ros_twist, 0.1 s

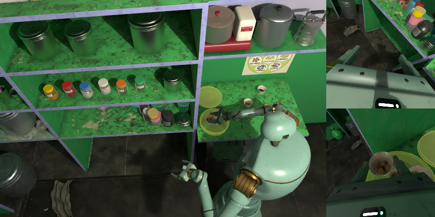R 500 -218 135, 78 30 -55, 35 -94 -2, 68. L 435 273 173, 82 0 -57, 0 -100 0, 110. Base. Camera 29 773 1800, 40 -41 -82, -77 -64 -6

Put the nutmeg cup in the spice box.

right_twist: {linear: {x: 0.064, y: 0.022, z: -0.145}, angular: {x: 0.00, y: 0.00, z: 0.00}}
right_gripper: {position: 0.063}
left_twist: {linear: {x: 0.000, y: 0.000, z: 0.000}, angular: {x: 0.00, y: 0.00, z: 0.00}}
left_gripper: {position: 0.110}
cmd_vel: {linear: {x: 0.000, y: 0.000}, angular: {z: 0.00}}
